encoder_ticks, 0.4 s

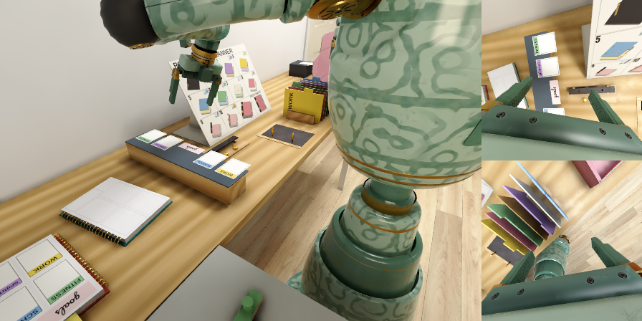R joints 99 48 -103 105 -119 95 -152, 465 -232 998, 0 0 -100, 0 -100 0, 110. L joints 68 73 -76 123 92 -109 94, 409 392 966, 19 29 -94, 16 -95 -26, 110. Torso joints 371. Base. Camera -336 580 1232, 77 -35 -53, -42 -91 -1
3179,2589,871,3238,700,3126,322,110,2818,2875,1179,3445,3091,810,3112,110,371,0,0,2048

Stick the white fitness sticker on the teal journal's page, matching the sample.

3179,2588,871,3237,699,3127,321,110,2755,2892,1193,3268,2951,984,2993,110,371,0,0,2048
